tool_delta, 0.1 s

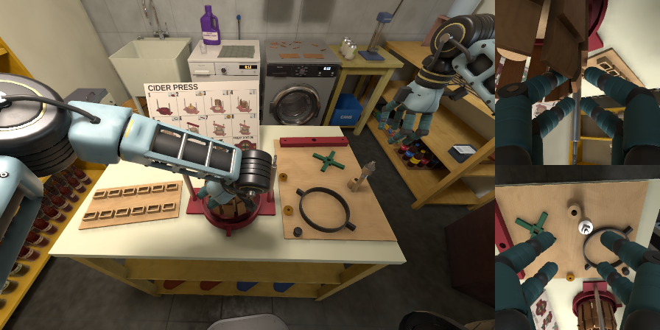R 396 323 412, -1 100 -1, -4 -1 -100, 45, tips 19 -30 131, 19 30 131, -19 30 131, -19 -30 131. L -102 442 304, -51 79 35, -54 3 -84, 13, tips 18 14 130, 19 -15 132, -19 -10 130, -19 10 130. Base. Head -6 48. Camera 1426, 0 74 67, 100 0 0

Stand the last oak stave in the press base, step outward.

R500500500500500500499t500499500i500500500m500500500r500500500 L499499498500500500501t500500500i500499500m500497500r500503500 B500500500
